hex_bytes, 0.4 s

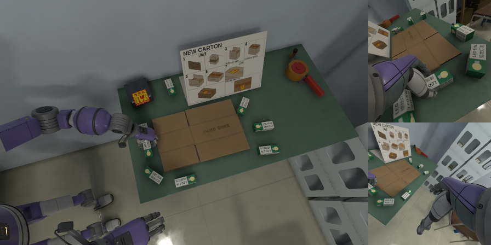R -125 628 -73, 0 100 0, 91 0 41, 96, tips 15 -12 123, 21 106 124, 4 106 125, -13 107 122. L -174 960 244, -11 97 -22, -97 -16 -20, 34, tips 15 -20 124, 21 -69 125, 4 -69 125, -12 -67 122. Base. Camera 987, 0 94 35, 100 0 0

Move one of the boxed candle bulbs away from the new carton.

800800800800800800000800800800800800800800800800800800800800800800800800800D228087B97EE8008307EC80081F7F67FE7F87F8800800800
